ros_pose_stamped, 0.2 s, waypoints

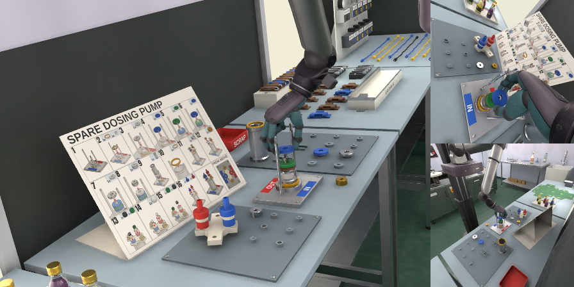R 487 2 918, 2 -2 -100, 71 70 0, 37, tips 14 20 124, 24 72 126, 6 72 125, -10 42 56, -22 42 51. Base. Camera -12 1119 1369, 50 -80 -32, -86 -49 -13
pose: {position: {x: 0.4867, y: 0.0019, z: 0.9181}, orientation: {x: 0.385, y: 0.923, z: -0.004, w: 0.015}}
gripper: {position: 0.0367}
thumb: {thumb_x: 0.0145, thumb_y: 0.0205, thumb_z: 0.1243}
index: {index_x: 0.0235, index_y: 0.0723, index_z: 0.1256}
middle: {middle_x: 0.0064, middle_y: 0.0721, middle_z: 0.1253}
ring: {ring_x: -0.0098, ring_y: 0.0424, ring_z: 0.0560}
little: {little_x: -0.0218, little_y: 0.0417, little_z: 0.0513}
base: {forward: 0.0000, left: 0.0000, turn_left: 0.000}

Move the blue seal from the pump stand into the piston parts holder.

pose: {position: {x: 0.4852, y: -0.0002, z: 0.9655}, orientation: {x: 0.387, y: 0.922, z: -0.004, w: 0.015}}
gripper: {position: 0.0217}
thumb: {thumb_x: 0.0157, thumb_y: 0.0324, thumb_z: 0.1223}
index: {index_x: 0.0228, index_y: 0.0657, index_z: 0.1245}
middle: {middle_x: 0.0063, middle_y: 0.0663, middle_z: 0.1235}
ring: {ring_x: -0.0100, ring_y: 0.0424, ring_z: 0.0559}
little: {little_x: -0.0214, little_y: 0.0417, little_z: 0.0512}
